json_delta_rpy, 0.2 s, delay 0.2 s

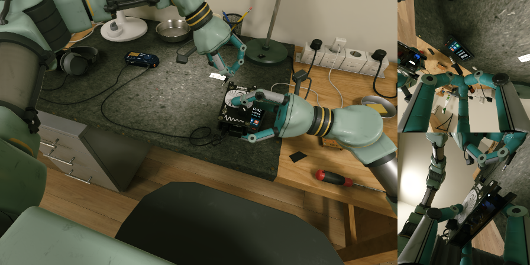R 434 57 160, -6 100 -1, 0 -1 -100, 57, tips 0 -9 145, 41 33 146, -35 32 146. L 578 97 136, 6 -57 -82, 37 77 -52, 1, tips 0 10 133, 6 -4 133, -7 -5 132. Camera 97 26 488, 58 20 -79, 33 -94 0

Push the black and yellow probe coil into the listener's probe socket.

{"right": {"grip": 0.29}, "left": {"position": {"x": 0.3, "y": -6.8, "z": -0.5}, "rotation": {"roll": -0.8, "pitch": 1.3, "yaw": 1.4}, "grip": 0.00}}
